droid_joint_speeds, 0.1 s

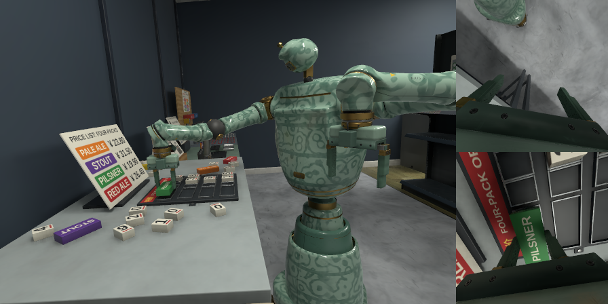R joints 82 12 -50 41 92 -122 5, 660 -215 900, 0 0 -100, -83 56 0, 49. L joints 116 80 -99 119 135 -116 77, 402 387 1002, 0 -1 -100, 0 100 -1, 110. Torso joints 285. Base. Camera 968 714 1188, -54 -83 -18, -83 55 -7

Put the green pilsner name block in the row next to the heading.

[-0.06, -0.01, -0.02, -0.06, -0.10, 0.15, -0.11, 0.68, 0.00, -0.01, 0.00, 0.00, 0.00, 0.00, 0.01, 0.00, 0.000, 0.000, 0.000, 0.00]
